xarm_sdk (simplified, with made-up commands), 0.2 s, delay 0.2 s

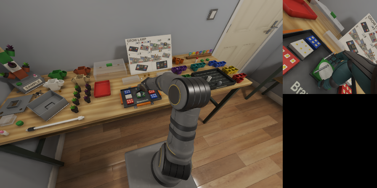R 533 3 21, 2 0 -100, 100 2 2, 56, tips 12 4 104, 18 72 105, 4 73 105. Base. Camera 16 138 604, 65 -18 -74, -26 -96 0
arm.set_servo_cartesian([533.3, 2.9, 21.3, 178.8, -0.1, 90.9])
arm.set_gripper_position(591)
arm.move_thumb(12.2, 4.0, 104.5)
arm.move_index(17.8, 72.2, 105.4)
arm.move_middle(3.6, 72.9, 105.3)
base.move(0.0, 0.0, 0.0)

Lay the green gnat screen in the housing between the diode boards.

arm.set_servo_cartesian([533.2, 1.9, 49.7, 178.8, -0.1, 91.0])
arm.set_gripper_position(667)
arm.move_thumb(12.3, 0.5, 104.4)
arm.move_index(17.9, 75.8, 105.4)
arm.move_middle(3.6, 76.1, 105.3)
base.move(0.1, 0.0, 0.0)
